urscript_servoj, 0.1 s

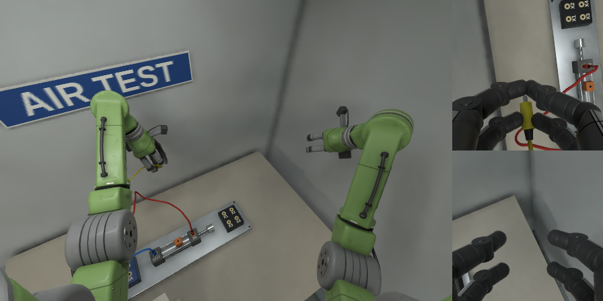R joints 20 -7 67 78 66 -129 120, 590 -294 386, 61 13 -78, 14 -99 -5, 39, tips 18 -28 147, 18 27 146, -18 28 147, -18 -28 147. L joints 14 -2 93 25 75 -148 74, 545 245 323, 9 -23 -97, -93 -36 0, 0, tips 18 3 145, 18 -7 146, -18 -11 146, -18 12 145. Torso joints 836. Base. Camera 114 2 862, 68 2 -74, 3 -100 0
servoj([0.3462, -0.1186, 1.1690, 1.3538, 1.1479, -2.2481, 2.0923]) # right
rq_move(175) # right
set_thumb([0.018, -0.028, 0.147]) # right
set_index([0.018, 0.027, 0.146]) # right
set_middle([-0.018, 0.028, 0.147]) # right
set_ring([-0.018, -0.028, 0.147]) # right
servoj([0.2359, -0.0394, 1.6182, 0.4317, 1.3137, -2.5785, 1.2903]) # left
rq_move(255) # left
set_thumb([0.018, 0.003, 0.145]) # left
set_index([0.018, -0.007, 0.146]) # left
set_middle([-0.018, -0.011, 0.146]) # left
set_ring([-0.018, 0.012, 0.145]) # left
set_torso([0.836])
set_base([0.000, 0.000, 0.0000])

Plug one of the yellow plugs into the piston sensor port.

servoj([0.3468, -0.1207, 1.1709, 1.3549, 1.1500, -2.2495, 2.0932]) # right
set_index([0.018, 0.028, 0.146]) # right
set_middle([-0.018, 0.028, 0.146]) # right
set_ring([-0.018, -0.028, 0.146]) # right
servoj([0.2122, -0.0211, 1.6103, 0.4220, 1.3027, -2.5775, 1.2914]) # left
set_thumb([0.018, -0.021, 0.130]) # left
set_index([0.018, 0.027, 0.122]) # left
set_middle([-0.018, 0.023, 0.124]) # left
set_ring([-0.018, -0.021, 0.125]) # left
set_base([0.000, 0.000, -0.0002])
